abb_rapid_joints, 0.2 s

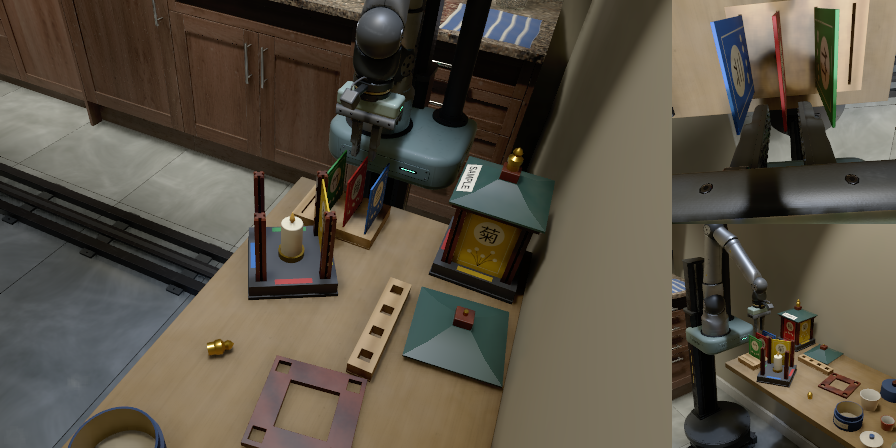R joints 18 -4 30 137 3 46 9, 332 66 162, 0 0 -100, 1 -100 0, 22. Torso joints 495. Camera 1120 321 686, -71 -27 -65, -41 91 8
MoveAbsJ [18.5,-4.1,30.2,137.4,2.7,46.3,9.2], vmax, fine, tool0;
g_MoveTo 22.1;
Set_torso [495.5];

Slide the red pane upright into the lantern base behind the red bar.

MoveAbsJ [18.4,-3.6,30.3,137.6,2.5,45.7,9.5], vmax, fine, tool0;
